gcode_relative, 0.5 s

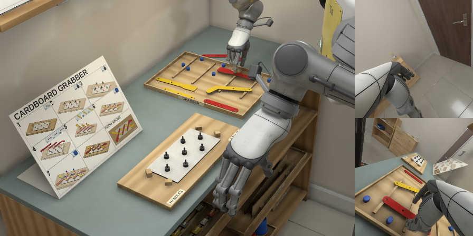R 334 -651 51, 2 5 -100, 46 89 5, 28, tips 14 20 134, 16 82 136, 7 47 80, -10 44 71. L 326 505 480, 0 0 -100, -64 -76 0, 104, tips 9 10 133, 25 -112 135, 6 -113 135, -11 -113 131. Base. Camera 345 1254 1159, 10 -81 -58, -99 -10 -4

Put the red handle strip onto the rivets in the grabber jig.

T1 G91 G1 X-0.3 Y0.1 Z-6.9 A0.0 B0.0 C0.0 S28.2
T2 G91 G1 X-0.4 Y0.2 Z0.0
